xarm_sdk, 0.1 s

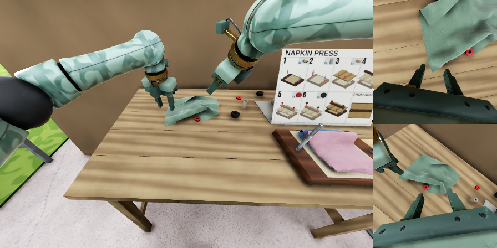R 638 -125 189, 58 20 -79, 65 -69 30, 56. L 675 56 88, 17 -10 -98, -46 -89 1, 46. Base. Head -3 41. Camera 244 -5 364, 75 -4 -66, -5 -100 0
right.set_servo_cartesian([637.8, -124.5, 189.1, 158.8, -32.5, 55.0])
right.set_gripper_position(433)
left.set_servo_cartesian([674.9, 56.4, 87.9, 179.7, -11.3, -27.6])
left.set_gripper_position(356)
base.move(0.0, 0.0, 0.0)
head.move(-2.9, 41.3)

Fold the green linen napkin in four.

right.set_servo_cartesian([638.2, -124.3, 188.7, 158.8, -32.5, 55.0])
left.set_servo_cartesian([676.8, 49.9, 87.2, 179.8, -11.6, -28.0])
base.move(-1.8, 4.9, 0.2)
